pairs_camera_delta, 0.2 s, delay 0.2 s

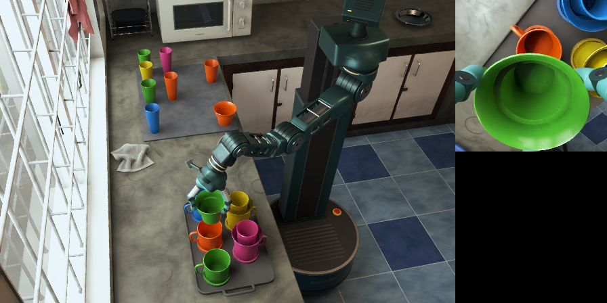R -55 164 1451, -6 74 67, 91 -23 33, 90, tips 0 -57 152, 44 26 152, -45 26 152. Base. Camera 1375, 1 -72 -69

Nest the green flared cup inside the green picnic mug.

position x=+0 y=+0 z=+0 rotation rx=+0.1 ry=+0.0 rz=+0.0 grip=-15 thumb thumb_x=+0 thumb_y=+9 thumb_z=+0 index index_x=-12 index_y=-10 index_z=-2 middle middle_x=+13 middle_y=-11 middle_z=-2 | base forward=+99 left=+0 turn_left=-0.1
